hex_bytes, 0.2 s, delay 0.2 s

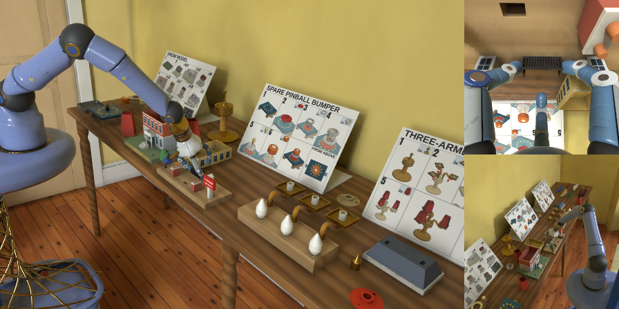R -87 655 1215, 33 90 28, -22 -21 95, 58, tips 0 -37 147, 33 19 147, -31 18 146. Base. Camera 701, 2 44 90, 100 -4 0

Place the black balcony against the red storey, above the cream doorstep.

7DD8127C4800800800BA4800800800800800800800800800800800800
